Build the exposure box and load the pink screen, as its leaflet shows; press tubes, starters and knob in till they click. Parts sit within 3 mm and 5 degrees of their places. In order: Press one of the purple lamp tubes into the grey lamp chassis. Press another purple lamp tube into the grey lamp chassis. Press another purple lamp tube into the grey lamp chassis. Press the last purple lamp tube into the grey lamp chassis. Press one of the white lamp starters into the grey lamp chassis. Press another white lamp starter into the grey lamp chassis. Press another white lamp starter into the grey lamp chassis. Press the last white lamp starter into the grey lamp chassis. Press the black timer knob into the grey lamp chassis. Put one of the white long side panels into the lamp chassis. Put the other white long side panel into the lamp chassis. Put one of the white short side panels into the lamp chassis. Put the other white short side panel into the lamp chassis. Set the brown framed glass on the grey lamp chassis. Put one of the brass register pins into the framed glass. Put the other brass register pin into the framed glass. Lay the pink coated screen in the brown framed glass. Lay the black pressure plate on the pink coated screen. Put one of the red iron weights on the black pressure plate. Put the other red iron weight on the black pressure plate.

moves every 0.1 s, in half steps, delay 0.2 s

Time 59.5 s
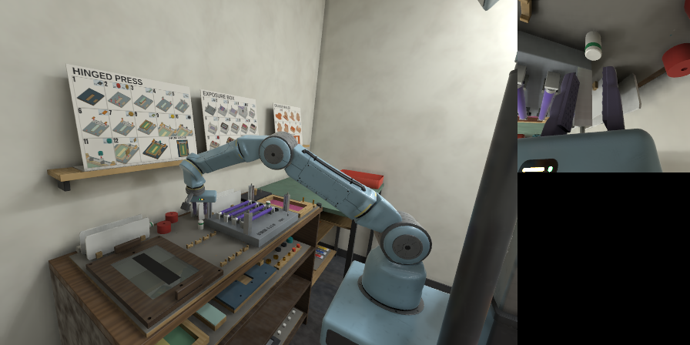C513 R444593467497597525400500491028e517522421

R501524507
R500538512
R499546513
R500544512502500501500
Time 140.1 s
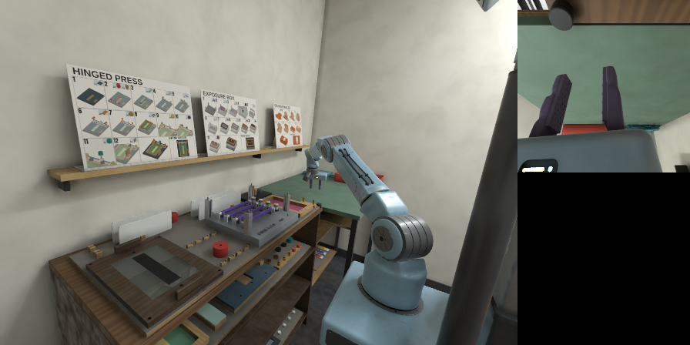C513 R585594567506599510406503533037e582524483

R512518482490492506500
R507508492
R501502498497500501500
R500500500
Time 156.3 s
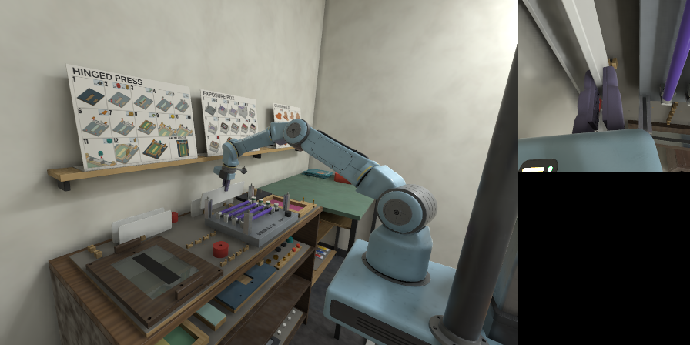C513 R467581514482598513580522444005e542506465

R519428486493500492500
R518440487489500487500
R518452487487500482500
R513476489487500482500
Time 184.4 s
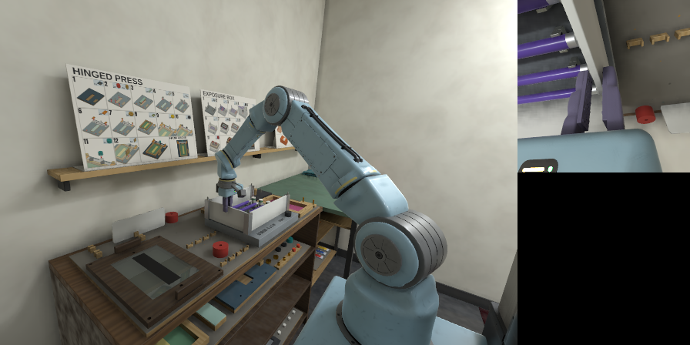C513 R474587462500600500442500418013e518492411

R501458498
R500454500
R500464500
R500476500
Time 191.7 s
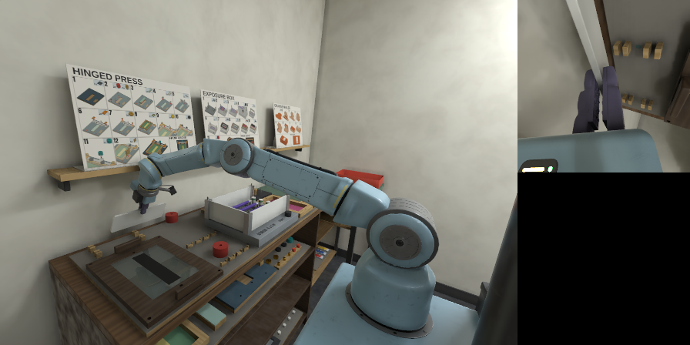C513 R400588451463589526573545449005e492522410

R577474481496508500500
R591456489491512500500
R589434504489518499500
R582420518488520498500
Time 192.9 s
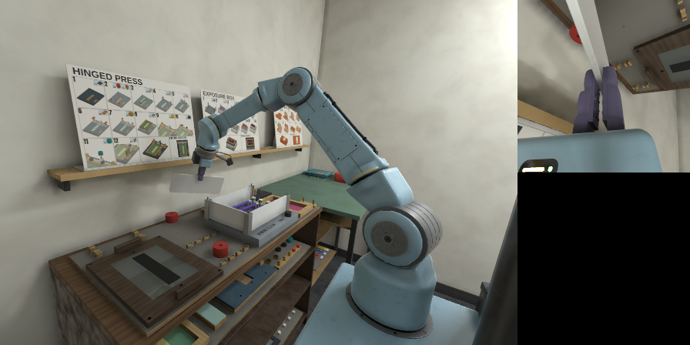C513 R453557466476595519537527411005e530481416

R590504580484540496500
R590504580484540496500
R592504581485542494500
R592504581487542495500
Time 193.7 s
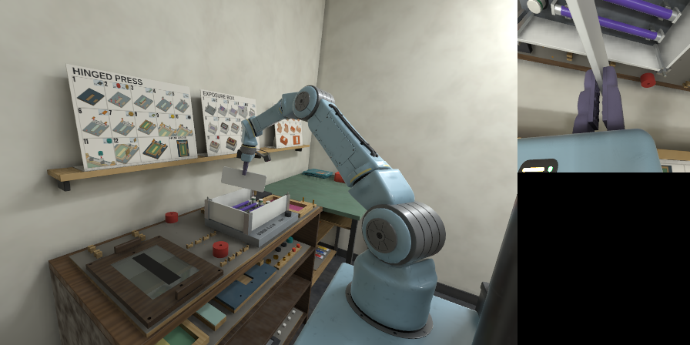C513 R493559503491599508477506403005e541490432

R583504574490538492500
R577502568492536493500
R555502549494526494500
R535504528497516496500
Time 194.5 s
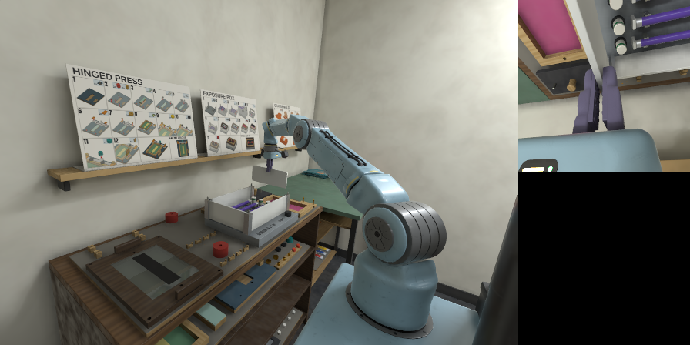C513 R517559524500600500443500418005e545511447

R500500500
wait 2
R498506499
R498516499
R501524498500502500500
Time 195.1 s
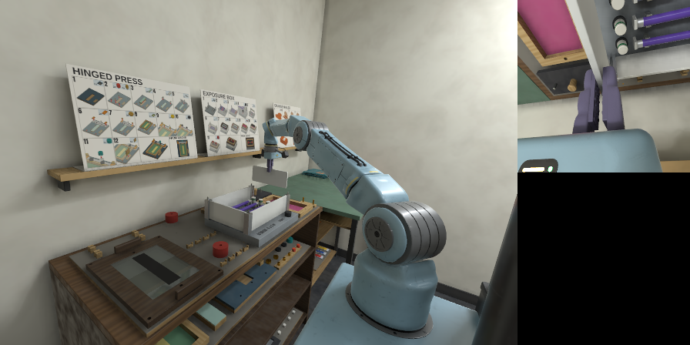C513 R517560524500600500443500418005e545512447

R501528498
R500526500
R500526500
R500528500
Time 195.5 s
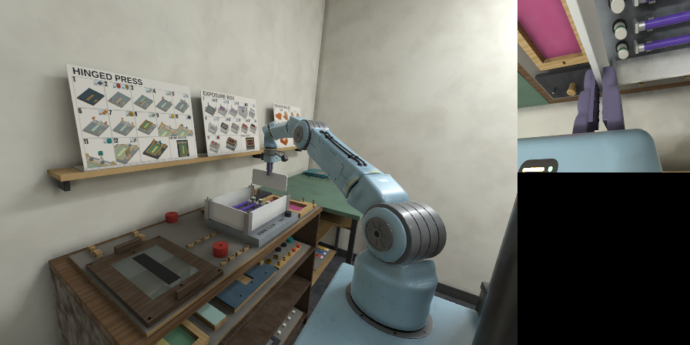C513 R517565523500600500442500418005e545511447

R500526500
R500522500
R500516500
hold
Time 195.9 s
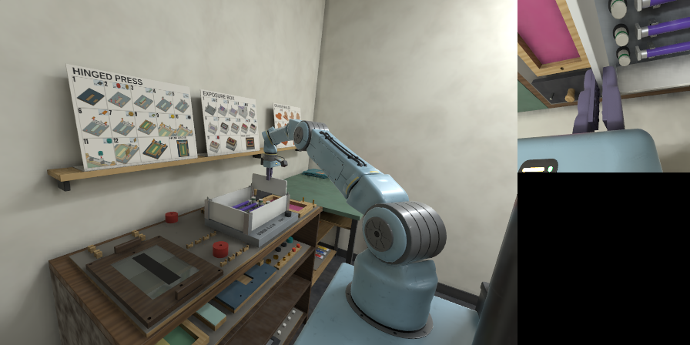C513 R517571523500600500442500418005e545512448

hold
hold
hold
R498502499
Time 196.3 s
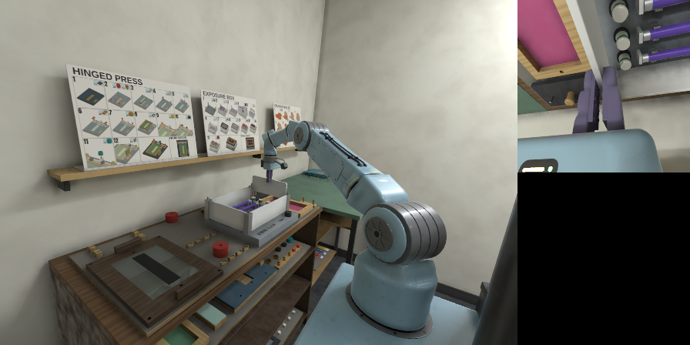C513 R517572523500600500442500418005e545512448

R500506500
R500518500
R500528500
R500536500
R500540500
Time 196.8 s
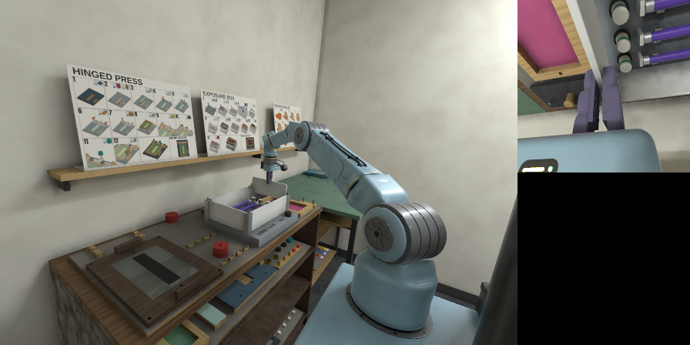C513 R517576523500600500442500418005e545513448

R500542500
R500536500
R500524500
R500516500
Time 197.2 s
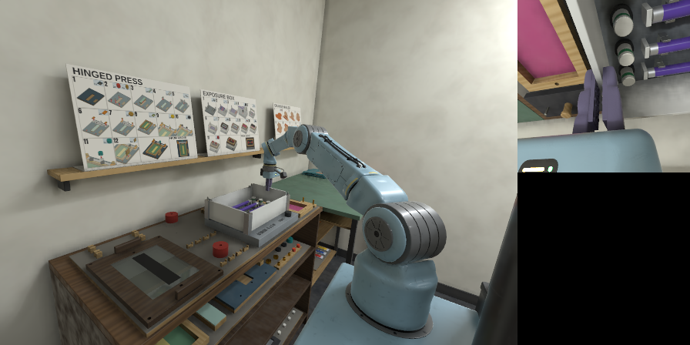C513 R517585523500600500442500418005e545516449

hold
hold
hold
R500500500500500500510
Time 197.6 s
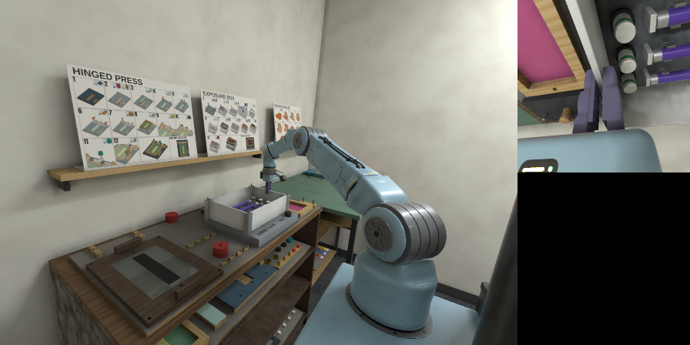C513 R517587523500600500442500418005e545517450

R498500499500500500507
hold
R500500500
hold
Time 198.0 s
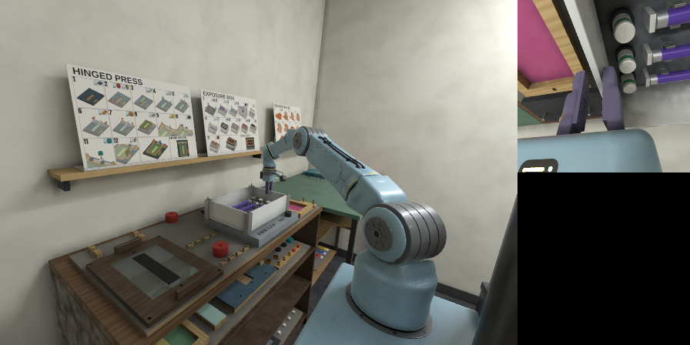C513 R517587523500600500442500418016e545517449

hold
hold
hold
R500494500
R498486499
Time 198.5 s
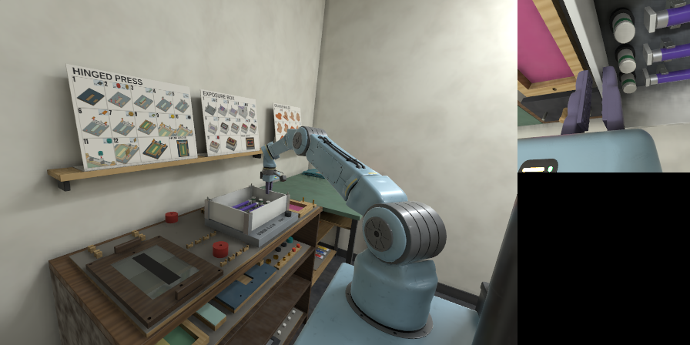C513 R517587523500600500442500418013e545517449

R496472495500502500500
R493460487500504500500
R487458465500510500500
R478466442500518500500
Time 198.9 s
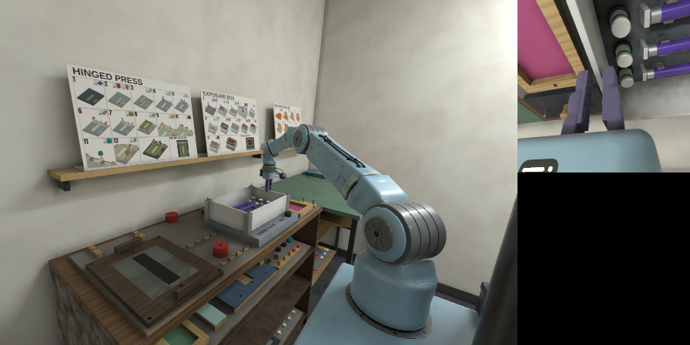C513 R516581522500600500441500419013e545513448

R465478419500524500500
R459490401500530500507e488418443
R457494392500534500500e484424438
R457494392500534500500
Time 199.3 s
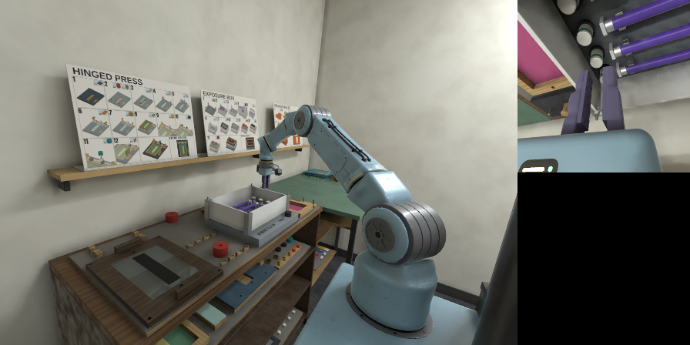C513 R510576505500600500427500431014e543495437

R455494388498534499500
R455496388498536499500
R457496389500536500500
R456494391500534500500
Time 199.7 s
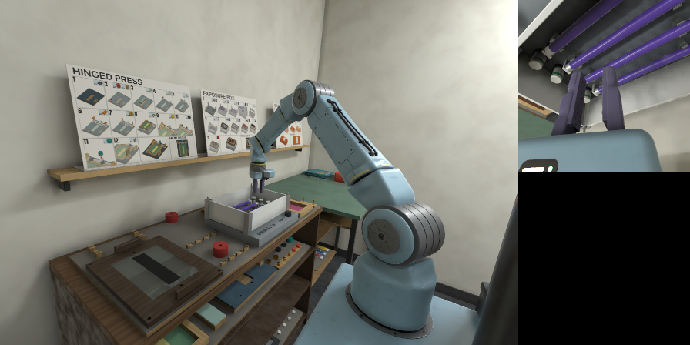C513 R500575480500600500412500453020e537482422

R454494390498534499500
R455496388498534499500
R456502391500534500500
R457508392500534500500
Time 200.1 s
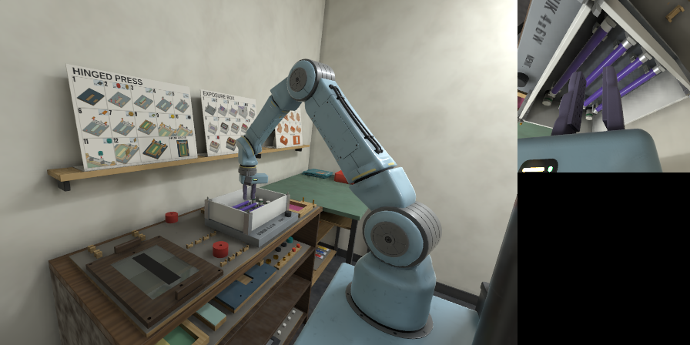C513 R491574456500600500403500478020e531474406

R457518392500534500500
R456524393500534500500
R455528392498534499500
R455532392498534499500
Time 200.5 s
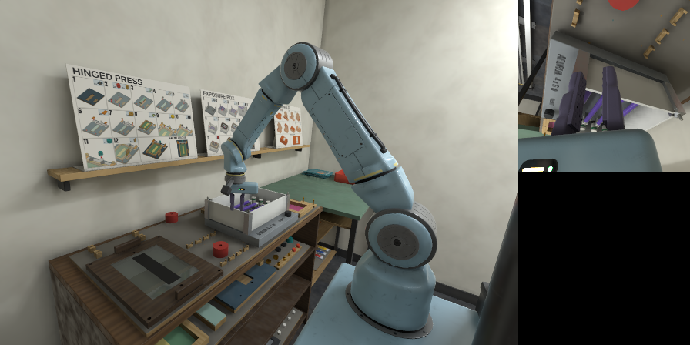C513 R480579429500600500400500507020e525471392

R457532392500534500500
R459532393499534502500
R456532393499534502500
R456532393500532500500
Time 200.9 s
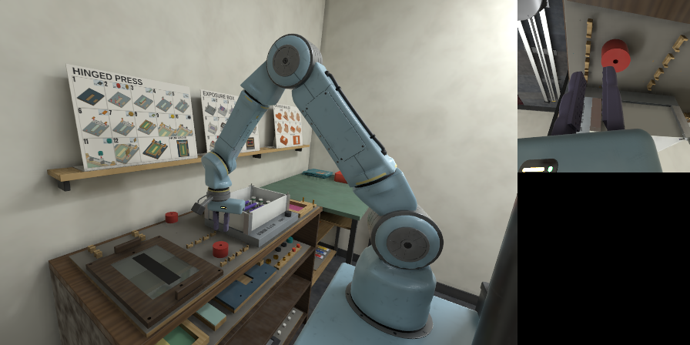C513 R472585408500600500404500530020e516472379

R459530397500532500500
R463526406500530500500
R471522429500522500500
R481514455500512500500
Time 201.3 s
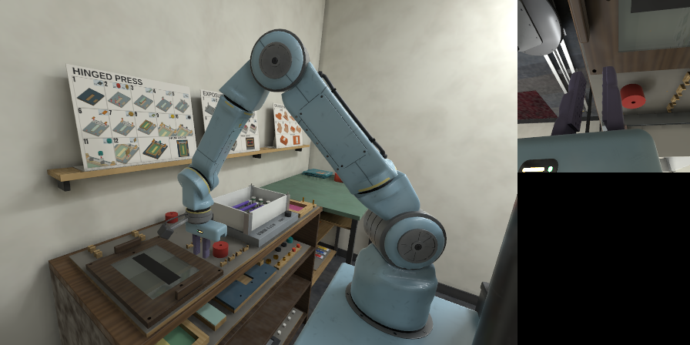C513 R464592385500600500415500552020e508476364

R491506479499506502500
R497502489499504502500
hold
hold
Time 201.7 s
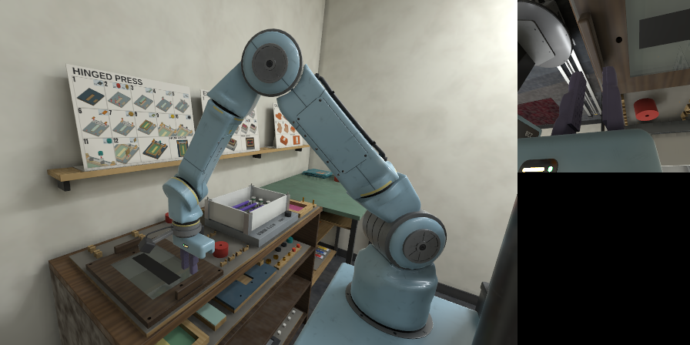C513 R461594379499600500418500558020e506478359

hold
R500512500
R498528499
R500542500501500498500
R501548498
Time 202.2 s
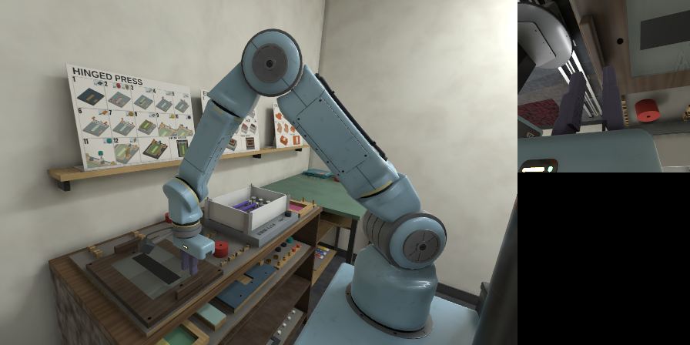C513 R461595379499600500418499558020e504479360

R501544498
R503536499
R504522497
R504510497
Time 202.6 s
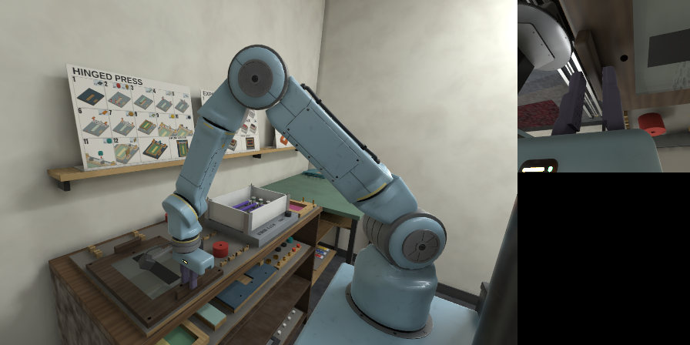C513 R461605378500600500418500558020e499485360

hold
hold
R500500500498500499480
hold
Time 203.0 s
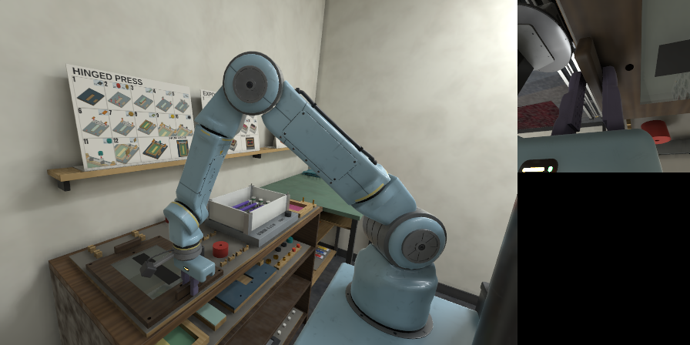C513 R462607378500600500418500558020e498486361

hold
hold
hold
R500500500500500500500
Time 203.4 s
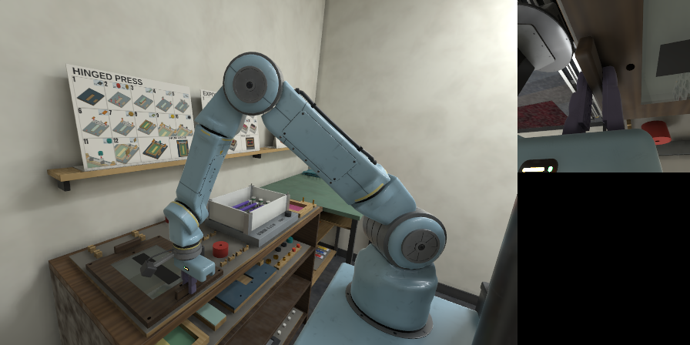C513 R462607378500600500418500558012e498486361

hold
hold
R498490499497500496500
R497478501495500493500e508492511
R495462504491500488500e511486513
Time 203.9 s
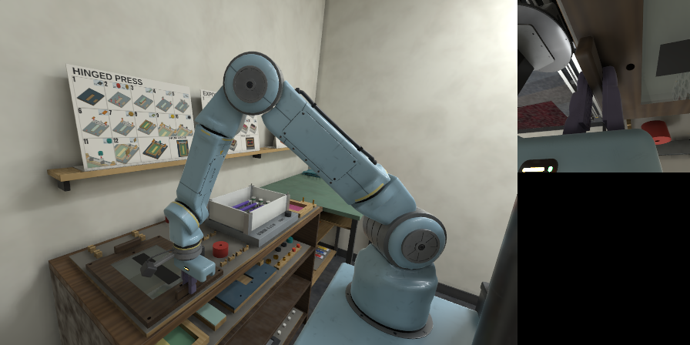C513 R462607378500600500418500558011e499486361

R494450506488500484500e514484512
R490440506486500481500
R489436508486500481500
R485436510486500481500
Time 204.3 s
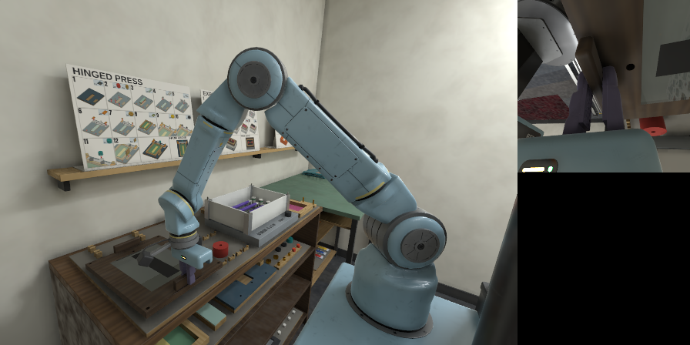C513 R461598379510599493419512557011e501483364

R483436511484500480500
R481440514486500481500
R478440515486500481500
R477442517486500481500
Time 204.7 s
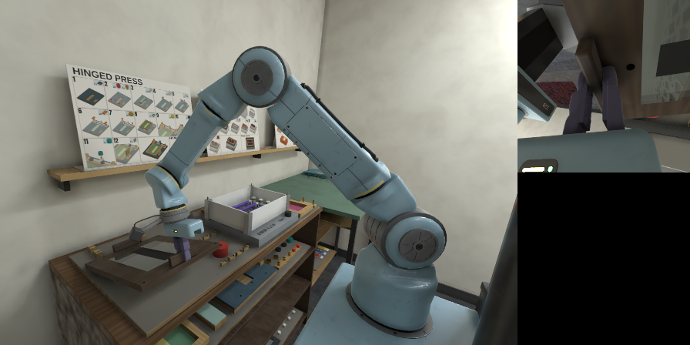C513 R457584381525595483422531555011e501483368

R475442516485500482500
R478446515486500483500
R482446513489500487500
R489448508
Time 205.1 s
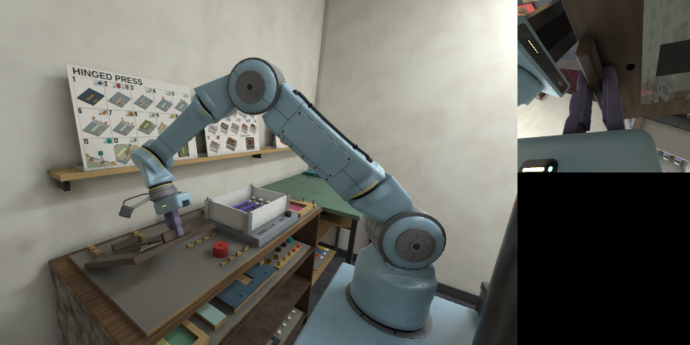C513 R452570385541587472429549550011e498488374

R493448505497500501500
R496458503
R496474503504500505500
R497486501
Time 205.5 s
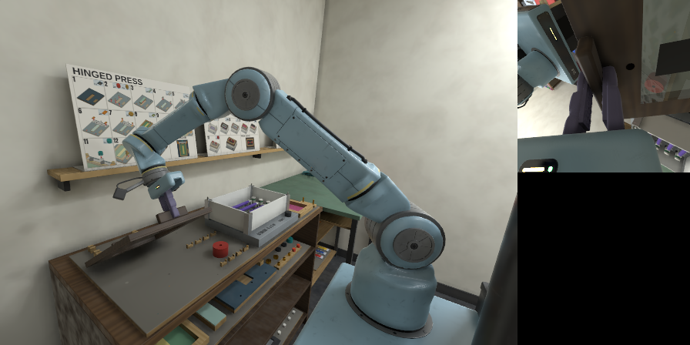C513 R450561386545583468431555547011e498488376

hold
hold
hold
R504494509503498506500
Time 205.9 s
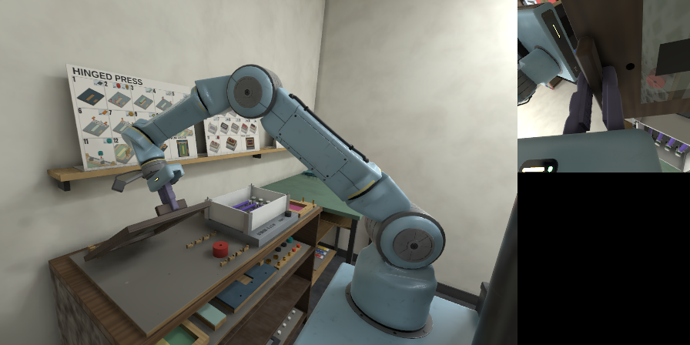C513 R450559386545584468431555548011e499488376

R509490521505494507500
R515486538506488506500
R522484551504482505500
R532482566504476505500
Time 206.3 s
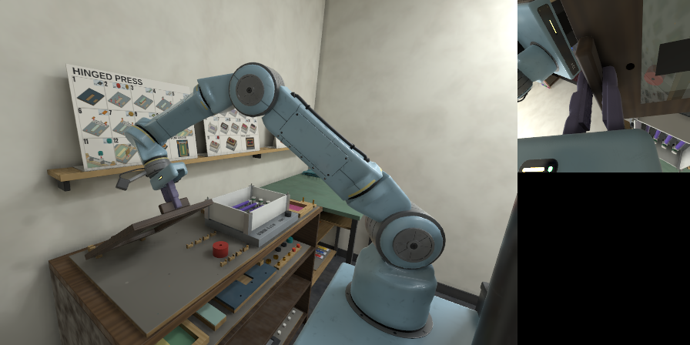C513 R453558390545584472428554545011e500486377

R538480576504474505500
R539478581504474505500
R538478583504472505500
R538478583504470505500
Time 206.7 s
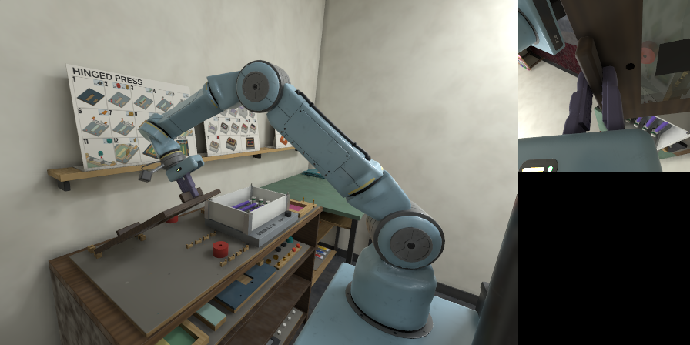C513 R460554406550585481421553530011e504484382

R540478584504470505500
R540478584503472504500
R538476583502472505500
R538478583503472506500
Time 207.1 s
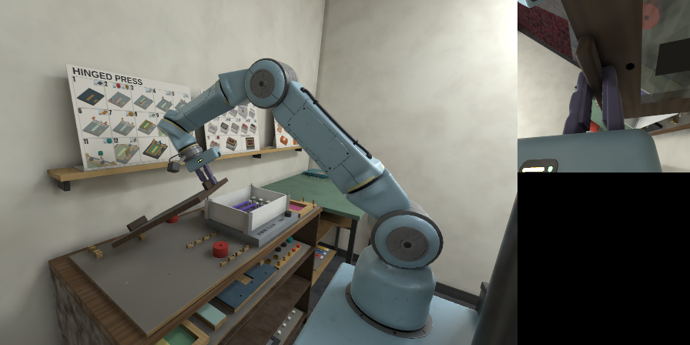C513 R469550424553585494416553511011e508481388

R538478580503472506500
R538476583502472505500
R537478582502472505500
R538478583502472505500e529490534
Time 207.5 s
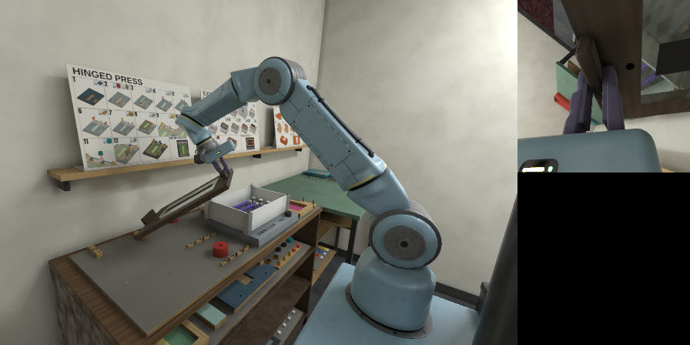C513 R478546443552585506415553492011e513479393

R538478580502472505500
R538478583502472505500
R539478579502472505500
R538478580502470505500
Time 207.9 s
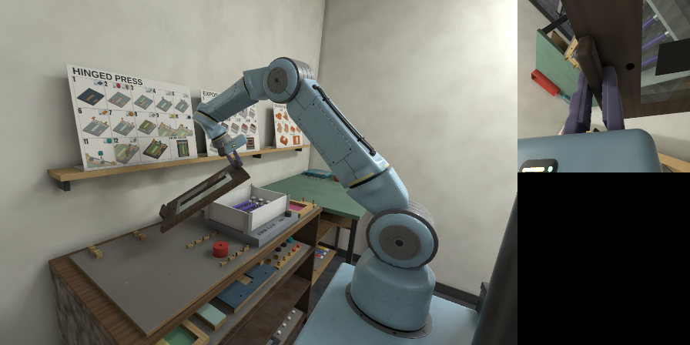C513 R487542461550585519419553474011e519478399

R538478580499472506500
R536478579499472506500
R537478582500472504500
R538478580500472504500
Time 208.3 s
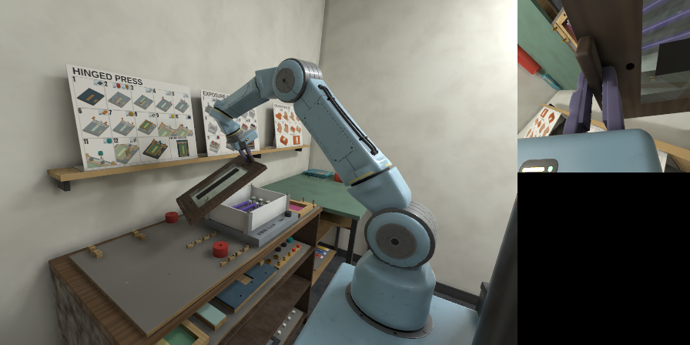C513 R495538479543585530427553456011e525477405

R537480578500472504500
R537478578500472504500
R534478574499472506500
R531482568497476505500
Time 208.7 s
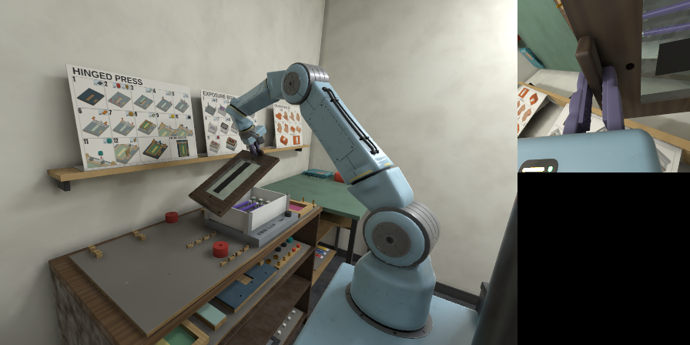C513 R503534497536584540439554442011e531477412

R525484553498482503500
R516488534498488503500
R510492519497492505500
R504494509
